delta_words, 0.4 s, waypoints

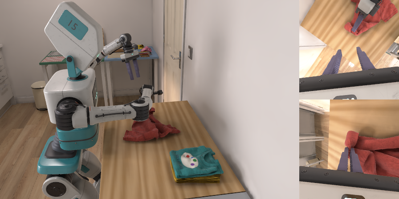R -42 735 1405, -8 79 61, 11 61 -78, 7. L -108 546 1511, 21 97 -16, -62 0 -79, 51. Base. Camera 795, -1 43 90, 100 2 0

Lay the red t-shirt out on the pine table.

R left 1 down 2 away 3 cw 1 open 10 L right 0
